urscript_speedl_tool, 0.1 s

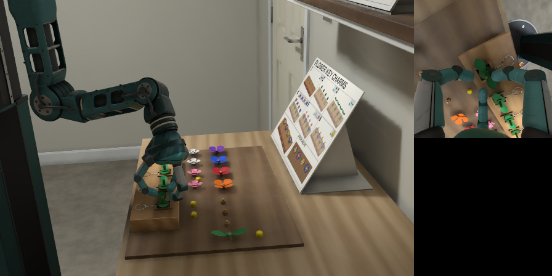R -124 524 997, -10 99 -6, -62 -2 79, 35, tips 0 -26 136, 23 13 136, -22 13 137. Base. Camera 592, -2 36 93, 100 5 0

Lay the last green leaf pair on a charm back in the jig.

speedl(in_tool([-0.035, -0.107, -0.029, 0.02, -0.07, 0.42]), a=5)
rq_move(194)
set_thumb([0.000, 0.000, 0.000])
set_index([0.000, 0.000, 0.000])
set_middle([0.000, 0.000, 0.000])
set_base([0.000, 0.000, 0.00])
